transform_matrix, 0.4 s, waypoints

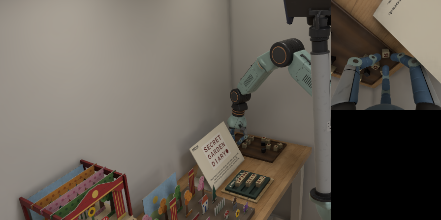R 550 137 58, 10 10 -99, 74 66 14, 27, tips 0 -22 146, 19 11 147, -19 11 146. Base. Camera -822 1017 943, 86 -33 -39, -40 -91 -10
matrix: -0.668 0.738 0.096 0.550 0.744 0.660 0.102 0.137 0.012 0.139 -0.990 0.058; gripper: 0.027; thumb: 0.000 -0.022 0.146; index: 0.019 0.011 0.147; middle: -0.019 0.011 0.146
base: 0.000 0.000 0.000

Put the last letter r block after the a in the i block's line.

matrix: -0.668 0.738 0.096 0.554 0.744 0.661 0.102 0.140 0.012 0.139 -0.990 0.028; thumb: 0.000 -0.021 0.147
